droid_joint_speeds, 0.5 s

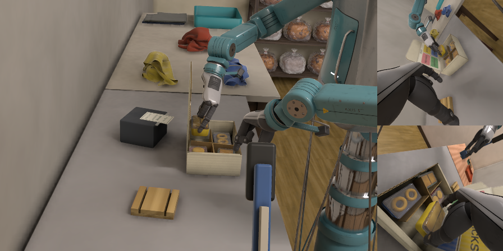R joints 52 28 -74 91 56 -49 -40, 475 -49 91, 35 -10 -93, 0 99 -11, 50, tips 15 4 125, 16 94 126, 6 45 63. L joints 0 69 -22 121 74 -35 -48, 389 279 152, 35 2 -93, -34 93 -11, 59, tips 13 7 124, 21 -88 126, 6 -45 62. Torso joints 388. Base. Camera 529 1217 641, -1 -91 -41, -100 -1 5

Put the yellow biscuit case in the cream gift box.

[-0.05, -0.08, -0.03, -0.08, -0.09, 0.04, 0.04, 0.63, 0.000, 0.000, 0.000, 0.000, 0.000, 0.000, 0.000, 0.000, 0.000, 0.00, 0.00, 0.00, 0.00, 0.00, 0.00, 0.00, 0.38, 0.000, 0.000, 0.000, 0.000, 0.000, 0.000, 0.000, 0.000, 0.000, 0.000, 0.000, 0.000, 0.000]
